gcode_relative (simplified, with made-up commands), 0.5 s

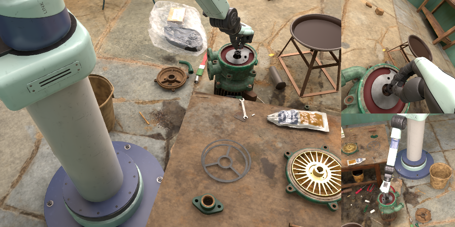R 713 78 347, 4 0 -100, 99 16 4, 0, tips 15 41 123, 24 52 125, 6 53 125, -10 40 61, -21 40 55. Camera -54 -648 1187, 32 55 -77, 82 -57 -6

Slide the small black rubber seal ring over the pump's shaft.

G91 G1 X0.9 Y-2.7 Z-6.8 A-1.0 B-4.3 C-0.3 S8.4
M100 (thumb) 0.0 -2.3 0.8
M100 (index) -1.4 1.3 -0.4
M100 (middle) 0.0 2.2 -0.1
M100 (ring) 0.1 -0.3 5.2
M100 (little) -0.3 -0.1 2.3
